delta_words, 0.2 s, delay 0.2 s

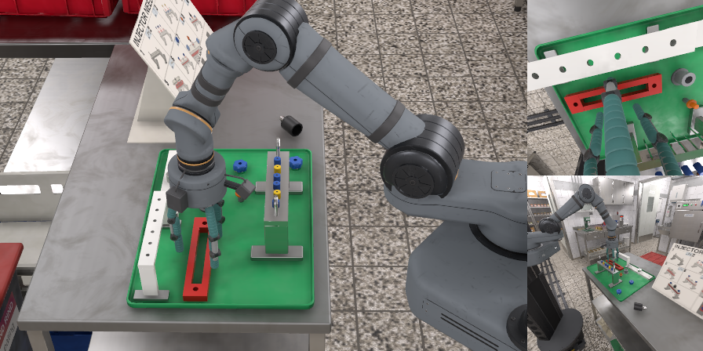R -142 1047 1071, -1 100 0, -46 -1 89, 77. Camera 1090, -2 63 77, 100 3 0

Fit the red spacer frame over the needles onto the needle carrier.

R right 1 down 24 tipaway 0
